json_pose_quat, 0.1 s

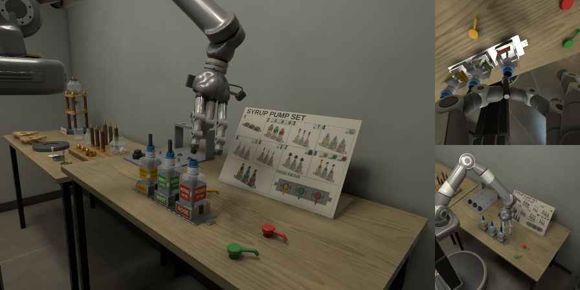R 453 -213 218, -25 3 -97, -25 -97 3, 7, tips 0 -18 157, 30 96 176, 0 12 159, -30 98 175. Base. Camera 88 -882 381, 52 82 -23, 85 -53 3
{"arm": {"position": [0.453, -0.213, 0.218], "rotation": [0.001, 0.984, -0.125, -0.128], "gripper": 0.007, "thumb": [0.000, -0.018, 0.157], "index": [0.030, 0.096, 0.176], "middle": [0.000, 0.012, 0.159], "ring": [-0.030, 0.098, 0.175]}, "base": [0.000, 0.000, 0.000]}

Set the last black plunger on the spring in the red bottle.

{"arm": {"position": [0.451, -0.219, 0.213], "rotation": [0.004, 0.984, -0.125, -0.129], "gripper": 0.000, "thumb": [0.000, -0.012, 0.155], "middle": [0.000, 0.004, 0.155], "ring": [-0.030, 0.097, 0.176]}}
